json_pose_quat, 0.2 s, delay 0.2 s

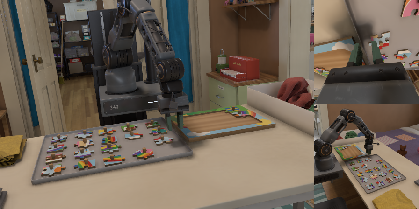R 546 134 67, 0 0 -100, -1 -100 0, 27. Base. Camera 1554 -85 424, -95 16 -26, 19 98 -9
{"arm": {"position": [0.546, 0.134, 0.067], "rotation": [0.000, 1.000, -0.006, -0.001], "gripper": 0.027}, "base": [0.000, 0.000, 0.000]}

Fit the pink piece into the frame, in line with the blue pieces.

{"arm": {"position": [0.592, 0.049, 0.065], "rotation": [0.000, 1.000, -0.012, 0.002]}}
